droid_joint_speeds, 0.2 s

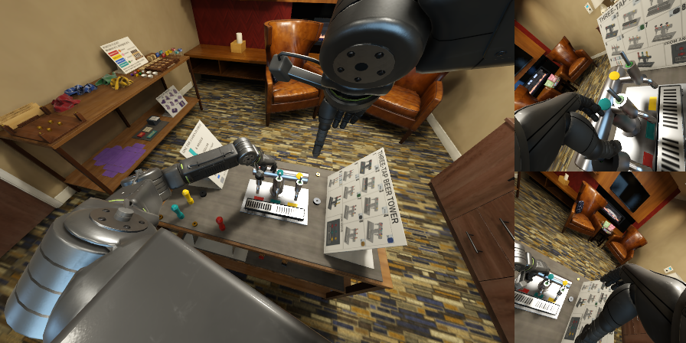R joints 149 9 -111 110 106 -67 94, 407 56 569, 0 0 -100, 100 0 0, 81, tips 13 -10 103, 18 89 104, 3 90 105, -11 90 102, -24 88 86. L joints 30 48 -42 100 46 -57 15, 538 230 209, -1 1 -100, -92 39 1, 47, tips 21 -13 105, 20 -72 106, 5 -72 106, -8 -34 55, -18 -32 50. Torso joints 928. Base. Camera 120 39 773, 56 32 -77, 49 -87 0

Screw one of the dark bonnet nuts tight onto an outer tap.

[0.00, -0.01, 0.00, -0.01, 0.00, 0.00, 0.00, 0.00, 0.000, 0.000, 0.000, 0.000, 0.000, 0.000, 0.000, 0.000, 0.000, 0.000, 0.000, 0.000, 0.000, 0.000, 0.000, -0.12, 0.20, 0.07, 0.07, 0.13, 0.12, -0.07, 0.31, -0.010, 0.016, 0.002, 0.000, 0.000, 0.000, 0.000, 0.000, 0.000, 0.000, 0.000, 0.000, 0.000, 0.000, 0.000, 0.000, 0.000, 0.000, 0.00]
